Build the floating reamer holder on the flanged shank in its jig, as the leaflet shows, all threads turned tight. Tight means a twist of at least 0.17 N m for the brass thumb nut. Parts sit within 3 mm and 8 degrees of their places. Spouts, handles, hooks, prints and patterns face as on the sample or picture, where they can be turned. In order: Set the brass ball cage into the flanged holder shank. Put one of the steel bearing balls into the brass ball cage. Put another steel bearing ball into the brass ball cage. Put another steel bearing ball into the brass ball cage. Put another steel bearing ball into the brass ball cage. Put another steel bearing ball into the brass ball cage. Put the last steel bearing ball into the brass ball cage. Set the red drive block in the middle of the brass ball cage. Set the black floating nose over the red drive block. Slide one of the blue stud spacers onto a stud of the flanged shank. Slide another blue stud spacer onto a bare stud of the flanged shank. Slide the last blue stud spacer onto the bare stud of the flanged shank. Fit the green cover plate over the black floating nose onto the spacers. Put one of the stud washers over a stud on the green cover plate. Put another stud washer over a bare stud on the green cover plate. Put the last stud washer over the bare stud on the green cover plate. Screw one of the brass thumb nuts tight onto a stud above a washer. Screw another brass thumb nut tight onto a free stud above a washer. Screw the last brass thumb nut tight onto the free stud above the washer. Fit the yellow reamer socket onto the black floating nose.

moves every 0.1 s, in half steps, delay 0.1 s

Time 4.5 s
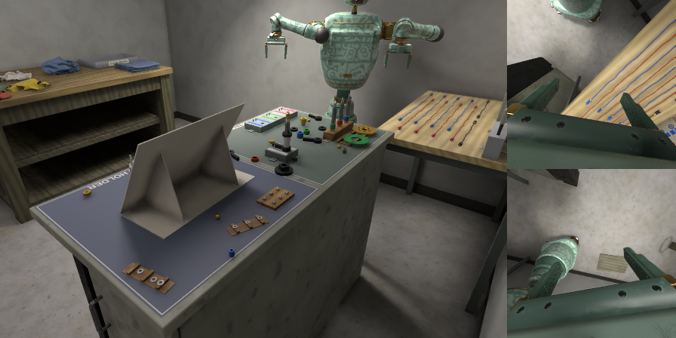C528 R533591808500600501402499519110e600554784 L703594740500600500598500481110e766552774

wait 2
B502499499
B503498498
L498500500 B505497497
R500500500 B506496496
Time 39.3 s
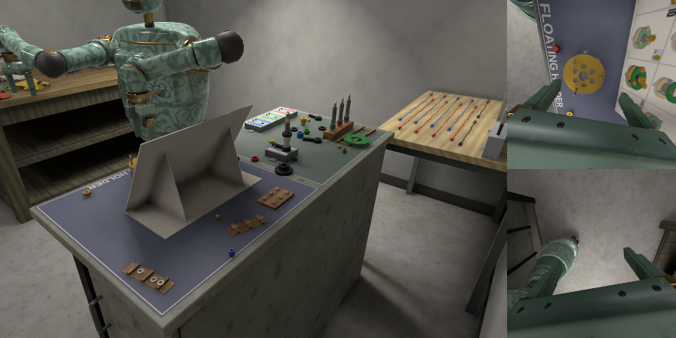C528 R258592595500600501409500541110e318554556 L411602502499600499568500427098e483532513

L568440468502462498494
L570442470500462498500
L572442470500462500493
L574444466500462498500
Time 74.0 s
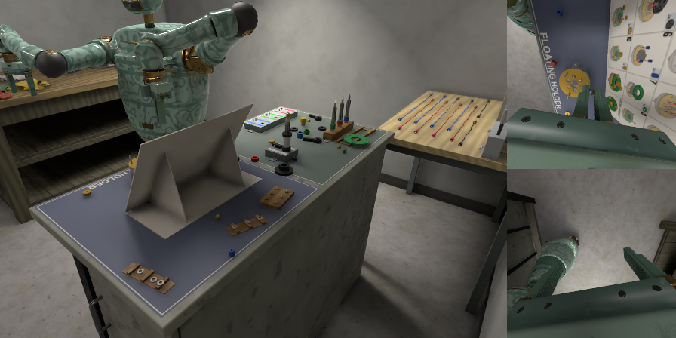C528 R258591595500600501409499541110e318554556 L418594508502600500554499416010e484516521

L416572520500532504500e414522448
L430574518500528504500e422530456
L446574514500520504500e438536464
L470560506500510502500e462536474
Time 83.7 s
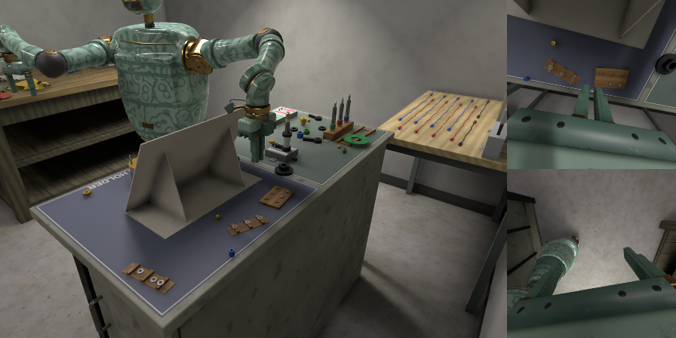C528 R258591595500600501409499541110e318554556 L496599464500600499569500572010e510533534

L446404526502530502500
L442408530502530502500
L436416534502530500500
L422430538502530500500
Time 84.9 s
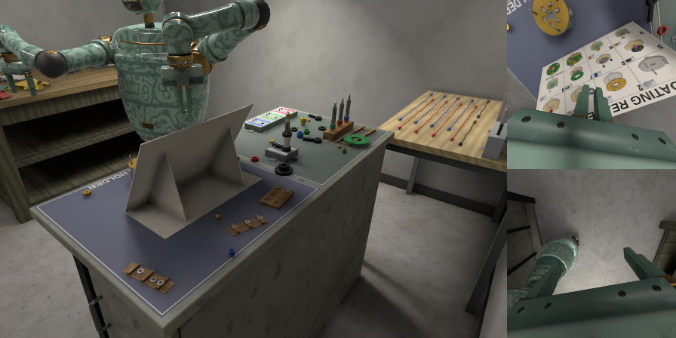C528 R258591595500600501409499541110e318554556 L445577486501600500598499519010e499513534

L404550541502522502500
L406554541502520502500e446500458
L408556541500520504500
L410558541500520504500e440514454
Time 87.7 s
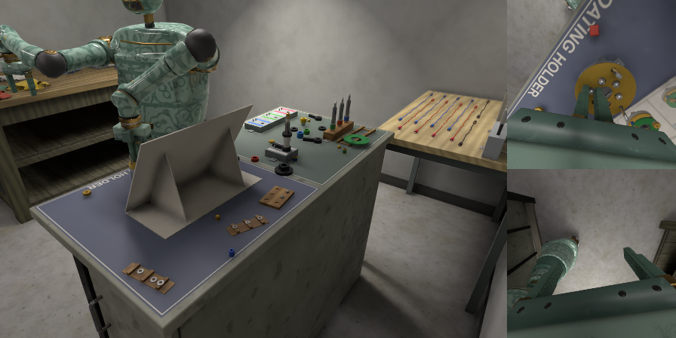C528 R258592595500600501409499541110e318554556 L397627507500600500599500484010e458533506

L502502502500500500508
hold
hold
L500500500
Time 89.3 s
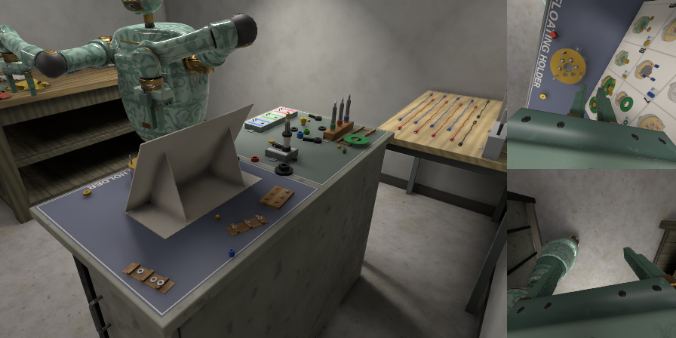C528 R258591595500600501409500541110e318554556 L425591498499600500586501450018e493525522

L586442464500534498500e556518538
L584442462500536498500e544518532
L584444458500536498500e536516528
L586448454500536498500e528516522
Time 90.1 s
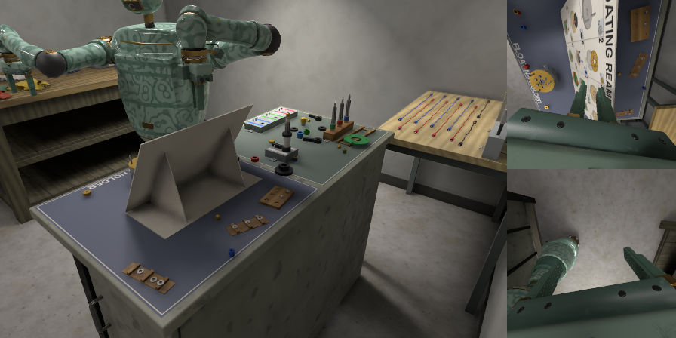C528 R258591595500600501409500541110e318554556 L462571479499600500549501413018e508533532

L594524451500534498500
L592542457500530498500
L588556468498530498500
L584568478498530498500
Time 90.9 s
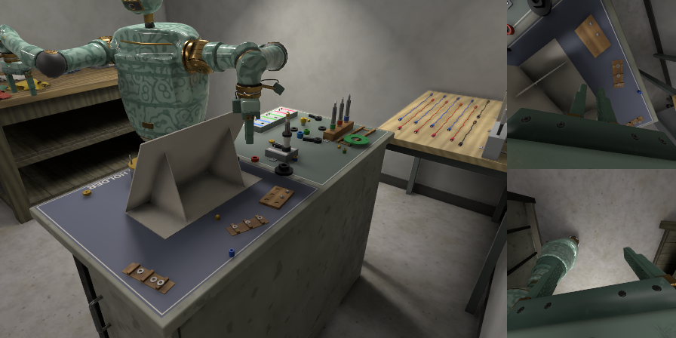C528 R258591595500600501409499541110e318554556 L497596467499600501504501400018e514547537

L566590510498532498500
L564590512498534498500
L560592516500536498500
L554590518500534500500
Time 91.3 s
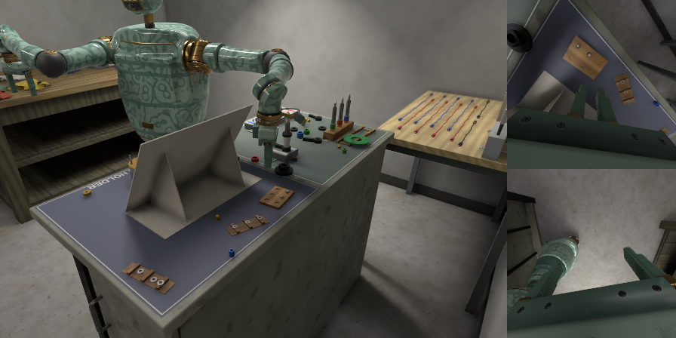C528 R258591595500600501409499541110e318554556 L510616469500600501479501402018e517552540

L544586516498528500500
L532578512498520498500
L516558508
L504536504500502500500e494492486
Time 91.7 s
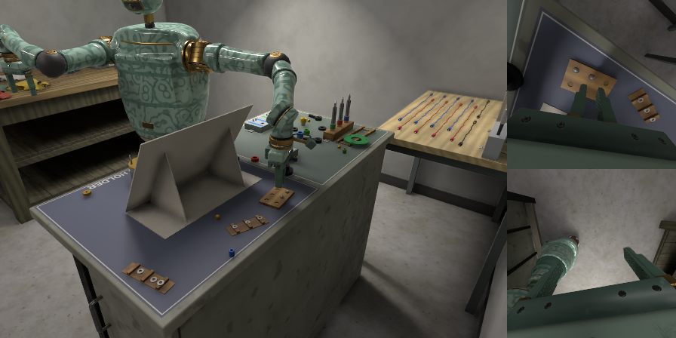C528 R258591595500600501409499541110e318554556 L517633472500600501464501407018e517554540

L500518500e496490490
Le498494496
hold
hold
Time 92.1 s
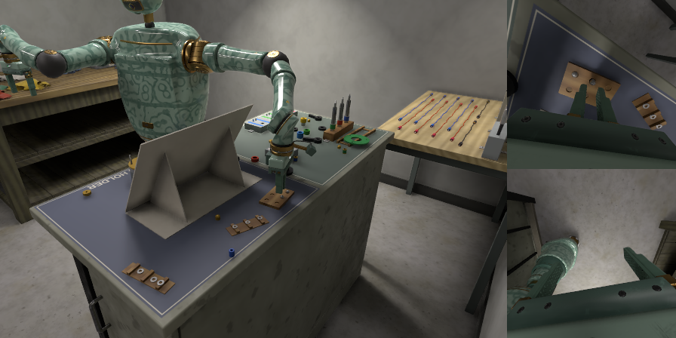C528 R258591595500600501409499541110e318554556 L517635472500600501464500407018e516553538

L506506500
L510516496
L508520496e488488478
L504520498e488490484
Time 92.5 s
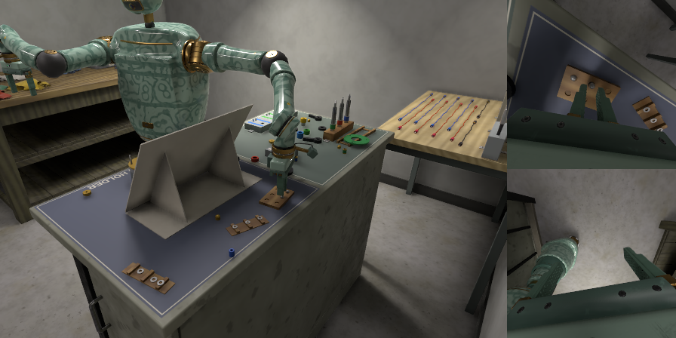C528 R258591595500600501409499541110e318554556 L518638471500600501464501407018e515552537

L502518500498500500500e492496490
L500514502
L500506502
hold
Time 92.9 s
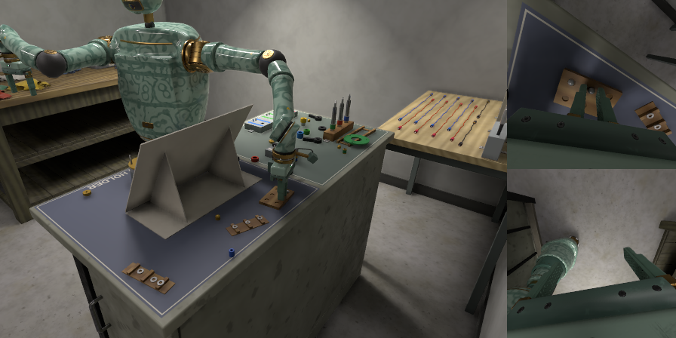C528 R258591595500600501409499541110e318554556 L518641471500600500464500407018e513551534

L500500500
L500500500500500500482
hold
hold
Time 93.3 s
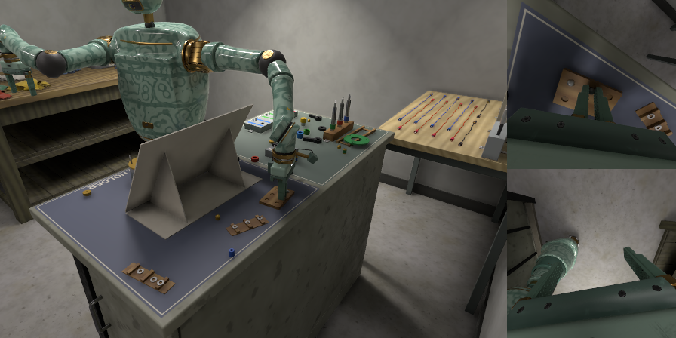C528 R258591595500600501409499541110e318554556 L518641471500600500464500407010e513551534

hold
hold
hold
L500484500
L500468500
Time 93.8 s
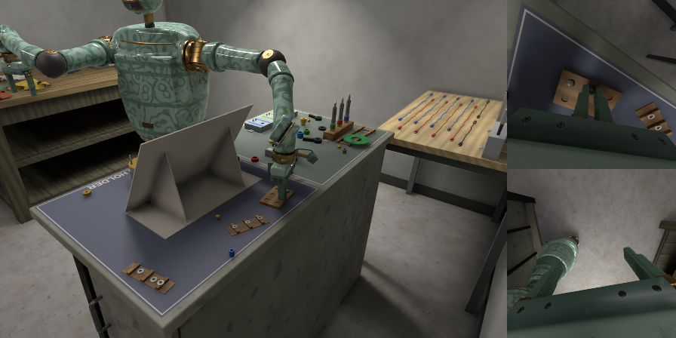C528 R258591595500600501409499541110e318554556 L518640471500600500464500407010e513551535

L496444502
L488424502
L468414500
L446412500
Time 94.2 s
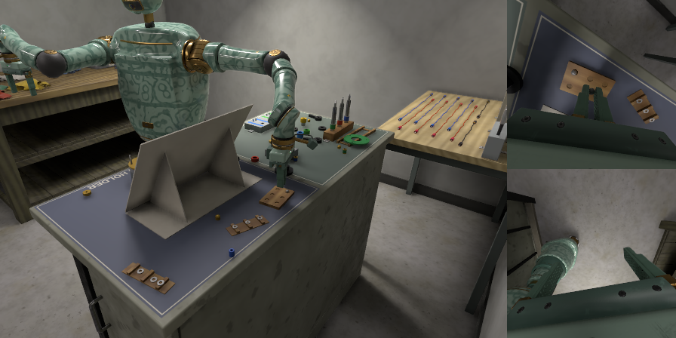C528 R258591595500600501409499541110e318554556 L515625471500600499464499407010e518553541

L434412502
L432412502
L436412504502502500500
L438410506
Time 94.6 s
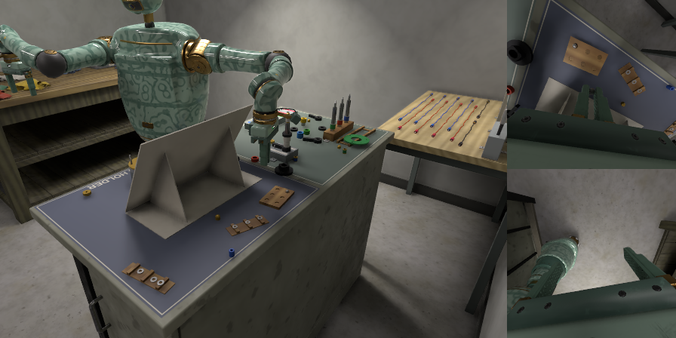C528 R258591595500600501409499541110e318554556 L503609471501600499464500407010e518553542

L438408508502504502500
L440406510
L442408516502504500500
L438410520502504500500
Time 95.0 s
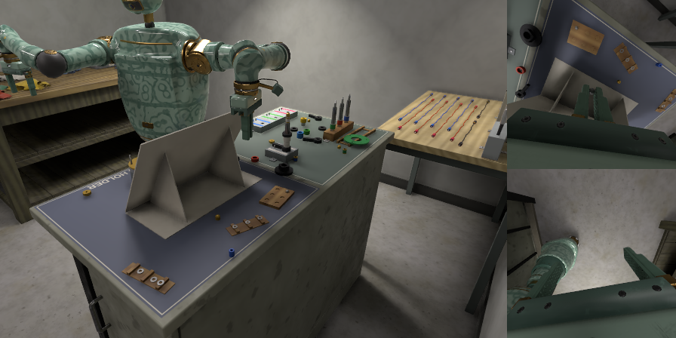C528 R258591595500600501409499541110e318554556 L489586473500600500461500408010e516543540

L430420524500504500500e484454490
L422432530500504502500
L410456535
L402482537502502502500
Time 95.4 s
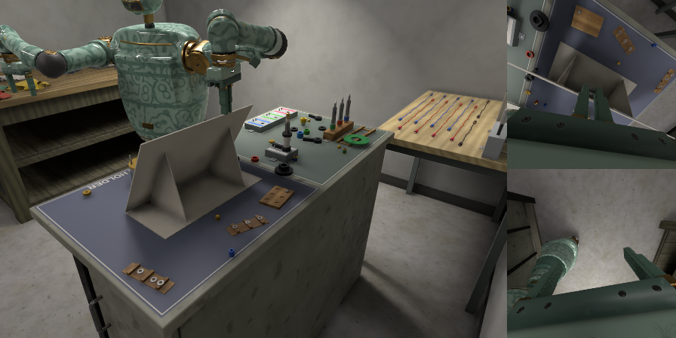C528 R258591595500600501409499541110e318554556 L472572479500600499459499409010e512533538

L398508537502504500500
L398524533502504502500e470474474
L400536531502504502500
L402544529500506502500
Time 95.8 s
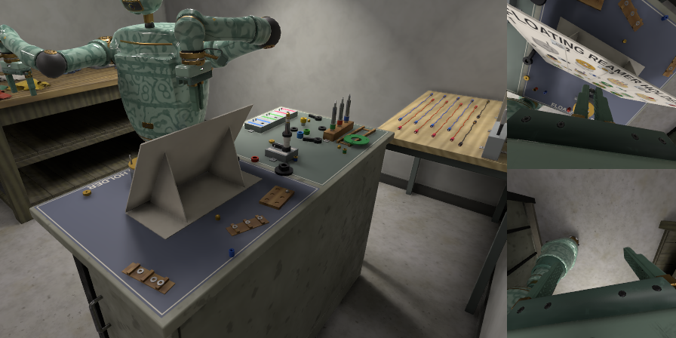C528 R258591595500600501409499541110e318554556 L451576486501600500457501410010e505525533

L404550529500508502500
L404552529500510504500
L404554529500510504500e442490456
L406556529502512502500e436496452
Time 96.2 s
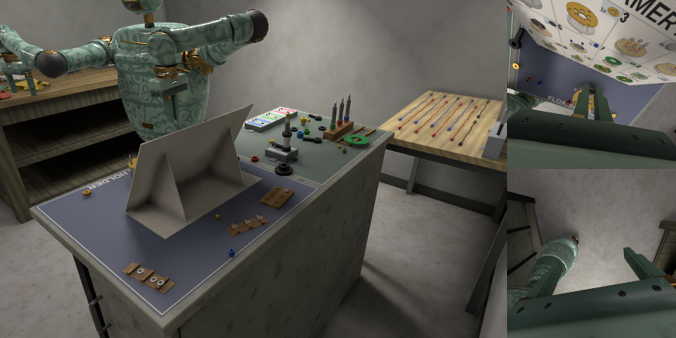C528 R258591595500600501409499541110e318554556 L430587492501600500451500413010e494521525

L408558527502514502500
L408560527500514502500
L408560529500514502500
L412562528500516502500
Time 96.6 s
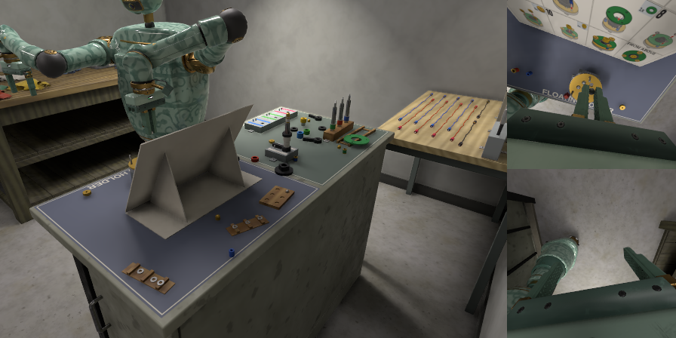C528 R258591595500600501409499541110e318554556 L411600498501600500442501418010e476520515

L428564522500514504500e434528466
L448566516500510504500e448534472
L474554510e470534480
L492538506e488526488
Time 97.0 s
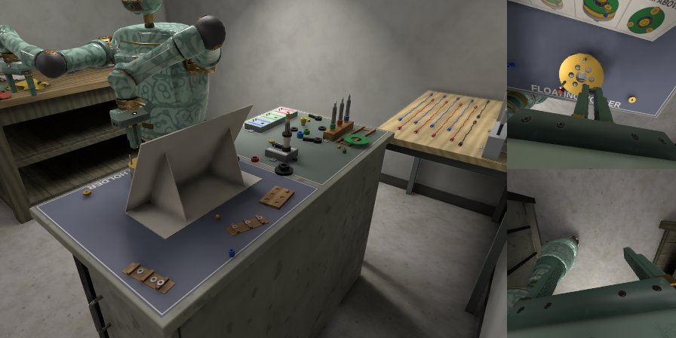C528 R258591595500600501409499541110e318554556 L400613501500600500436500423010e464526509

L498520504e492514494
hold
hold
hold
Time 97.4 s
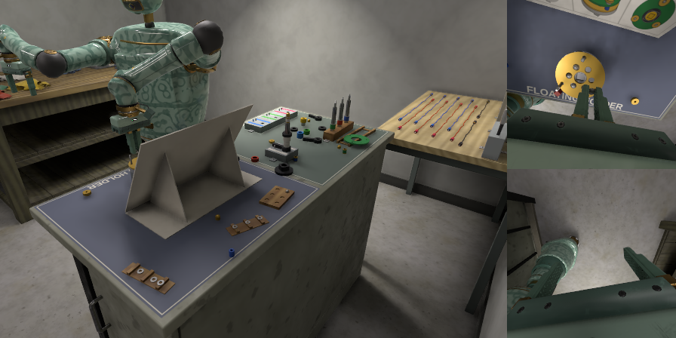C528 R258591595500600501409499541110e318554556 L399615501500600500436500423010e464528508

L502512500
L502524500
L502534500
L500538502
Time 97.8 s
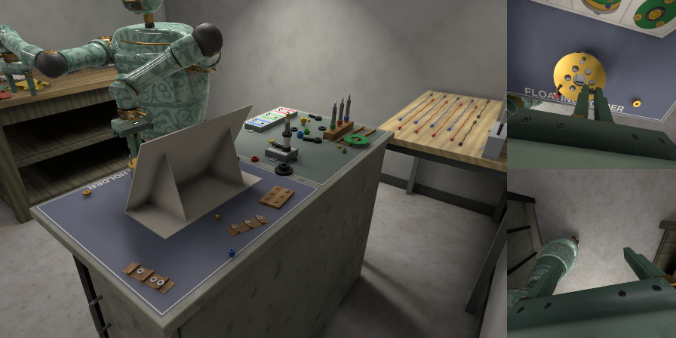C528 R258591595500600501409499541110e318554556 L400620501500600500436500423010e463530507

L500534502500500500500
L500526500
L500518502
L502512502
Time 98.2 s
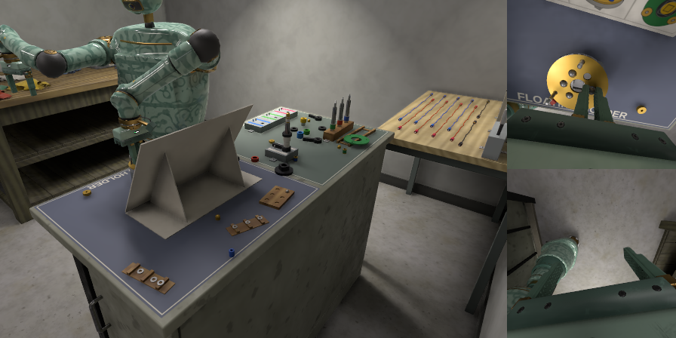C528 R258591595500600501409499541110e318554556 L399626501500600500436500423010e461533506

hold
hold
hold
L500502500500500500510
L500502500500500500508
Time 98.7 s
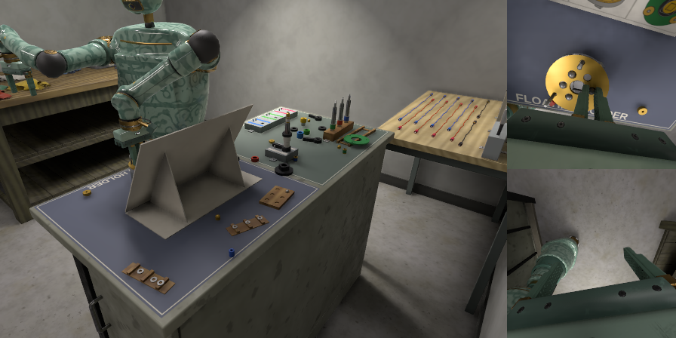C528 R258592595500600501409499541110e318554556 L399626501500600500436500423011e461534506

hold
hold
L500496500
L500486500
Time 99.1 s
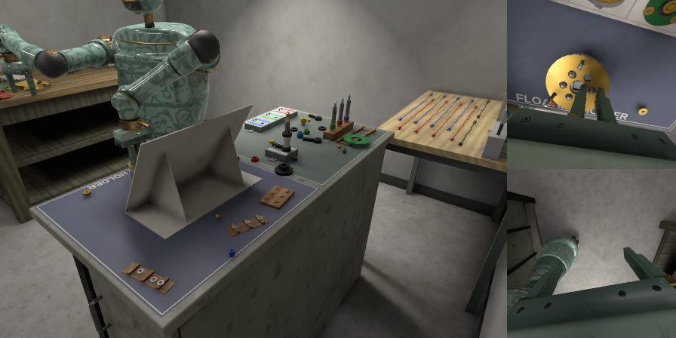C528 R258592595500600501409499541110e318554556 L400626501500600500436500423018e461533506

L500464500
L500442500
L514426500e532464518
L538420494500498500500e552468524
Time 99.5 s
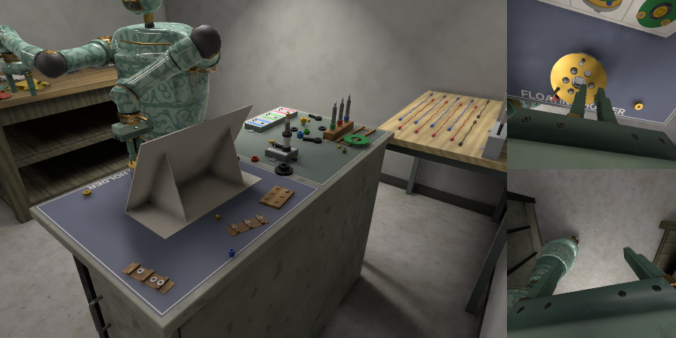C528 R258592595500600501409499541110e318554556 L400617501500600500436500423018e465527509

L562422490502496500500e572470532
L580432486502494498500e584480538
L588440486500496498500
L588440486
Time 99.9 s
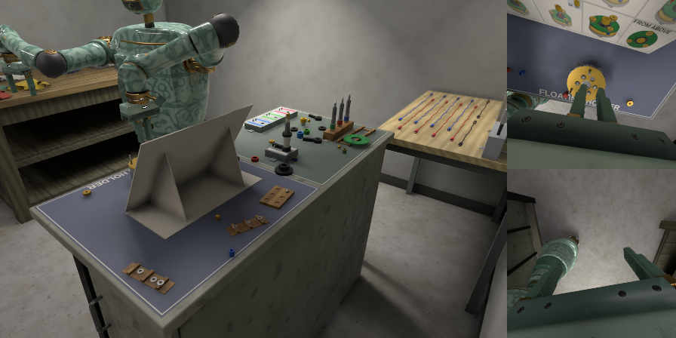C528 R258592595500600501409500541110e318554556 L414602499500600500439500421018e483523517

L586438486
L588438486502498498500
L588436482
L588438480500498498500e558520542
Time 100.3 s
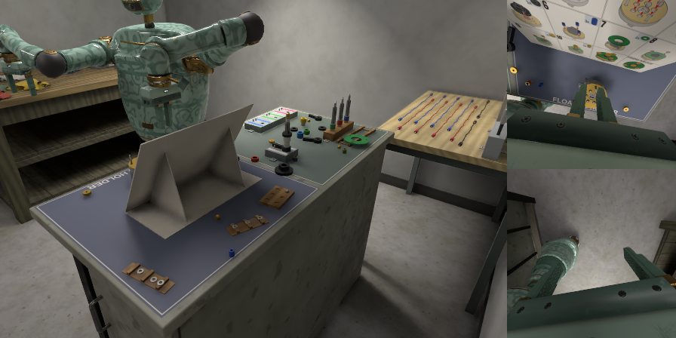C528 R258591595500600501409500541110e318554556 L433588495499600500440500420018e499524528

L588442478500496498500
L590446471500492498500
L594454467500488498500
L596462463500484498500
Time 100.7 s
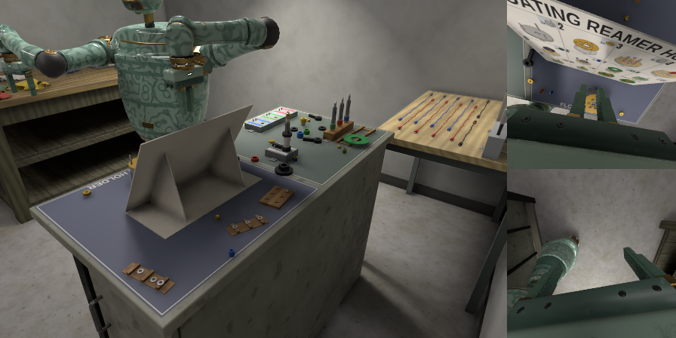C528 R258591595500600501409500541110e318554556 L452576490499600500443499418018e509529535

L596478459500480498500
L598494455500474496500e516528510
L598514455500468496500
L594534457500464498500
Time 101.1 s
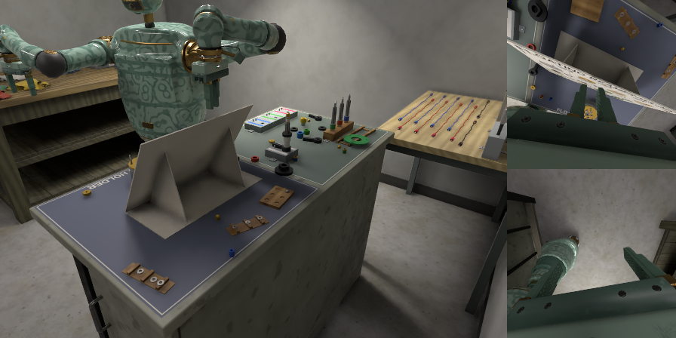C528 R258592595500600501409500541110e318554556 L472572481499600500457500410018e513535538

L588550464500464498500
L582564472500464498500
L578572480500466498500
L574580486500468496500
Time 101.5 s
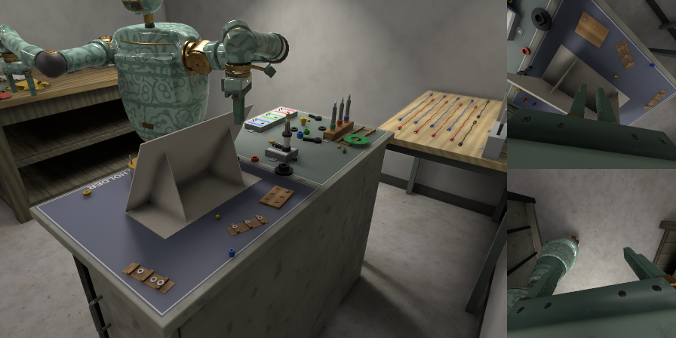C528 R258591595500600501409500541110e318554556 L490584473499600501482501402018e516543540

L570586494498470496500
L566588502498474498500
L564588508500478500500
L562588514500482498500
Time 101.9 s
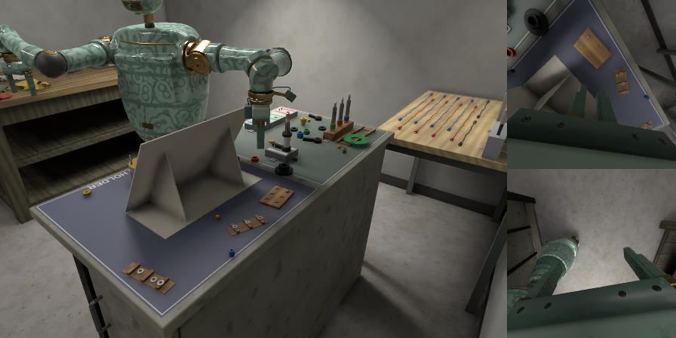C528 R258591595500600501409500541110e318554556 L505602472499600500503500400018e519554543

L560588520500486498500e510556528
L560588526500488498500e508554530
L552584526498490498500e506550528
L538580520498494498500e502540520
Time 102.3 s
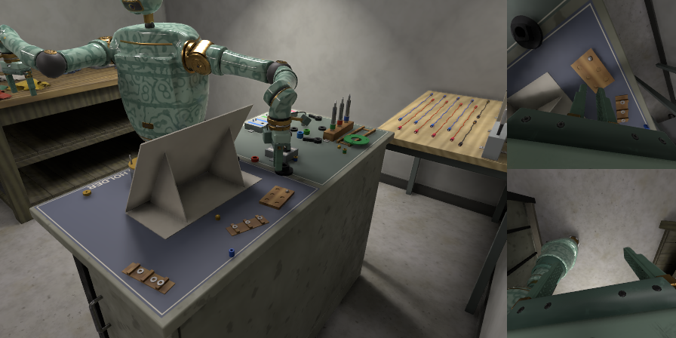C528 R258591595500600501409499541110e318554556 L518622476500600501513501401018e520566549

L522566514
L510546506500498500500
L502526502
hold
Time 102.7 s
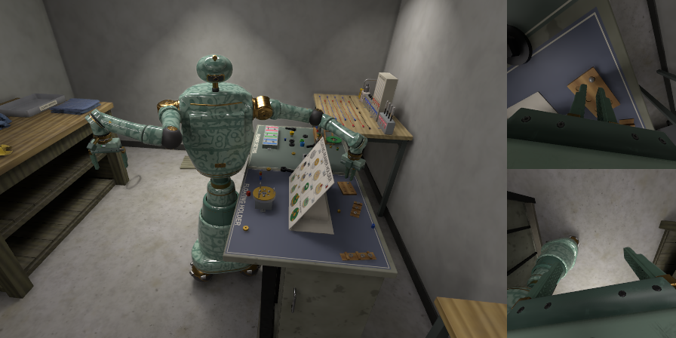C531 R342656507499600501401499485110e413619507 L627699554499600500567501426018e586635613

hold
hold
hold
L504506505
L508514510
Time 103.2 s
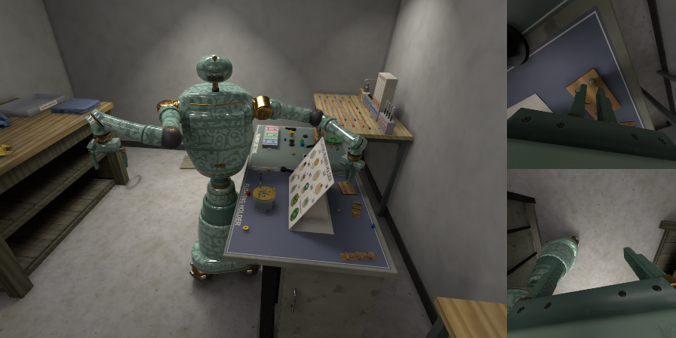C531 R342656507499600501401499485110e413619507 L627700554500600500567500426018e586635613

L506520509
L504522505
L502518501
L500514500
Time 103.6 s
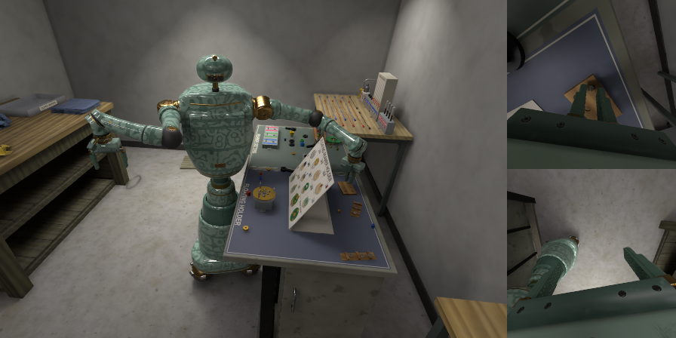C531 R342656507499600501401499485110e413619507 L628704555500600500567500426018e586637613

hold
hold
hold
L500500500500500500482
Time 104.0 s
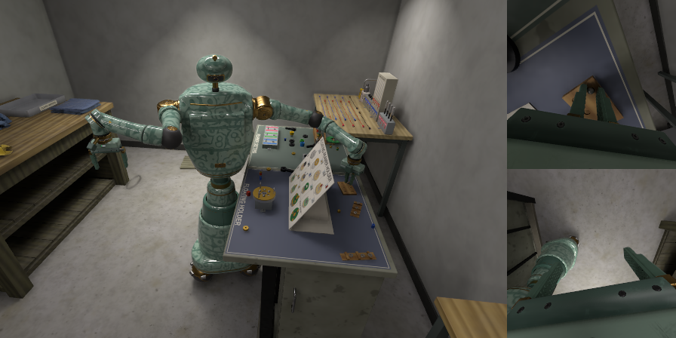C531 R342656507499600501401499485110e413619507 L628706555500600500567500426018e586637612

hold
hold
hold
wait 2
L499484502
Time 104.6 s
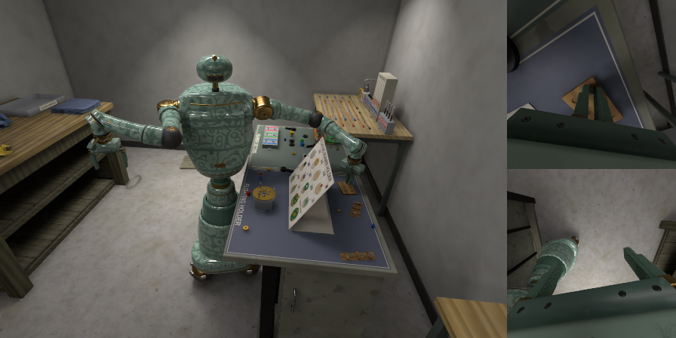C531 R342656507499600501401499485110e413619507 L628706555500600500567500426010e586637612

L497468501
L497444498
L494422491
L479412477
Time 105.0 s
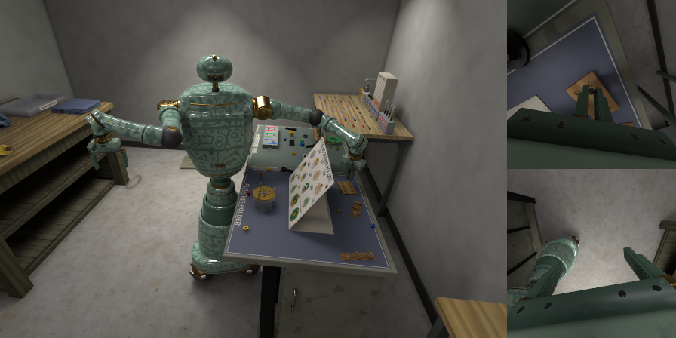C531 R342656507499600501401499485110e413619507 L627694554500600500567500426010e586634614

L467410462
L460410455
L457410453
L455412452
